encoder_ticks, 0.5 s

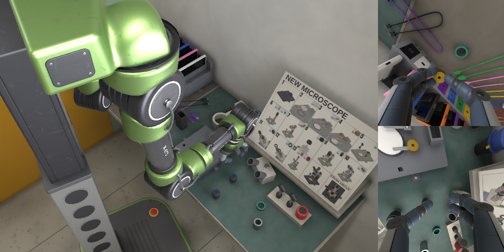R joints -21 1 87 8 -108 14, 440 -73 846, 30 9 -95, 95 10 31, 30, tips 0 -24 146, 12 23 147, -12 23 146. L joints 46 -15 96 -24 -69 -62, 327 475 826, 49 11 -86, -77 52 -37, 13, tips 0 15 144, 12 -15 146, -12 -16 146. Torso joints 764. Base. Camera -59 -692 1991, 28 56 -78, 89 -45 0
1813,2057,3036,2141,816,2210,30,0,-24,146,12,23,147,-12,23,146,2566,1875,3146,1779,1260,1337,13,0,15,144,12,-15,146,-12,-16,146,764,0,0,2048

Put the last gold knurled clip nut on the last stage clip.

1913,2065,3059,1790,900,1477,30,0,-24,146,12,24,147,-12,23,146,2331,1900,3198,1964,1038,1669,0,0,1,138,12,-4,142,-12,-2,141,764,0,0,2048
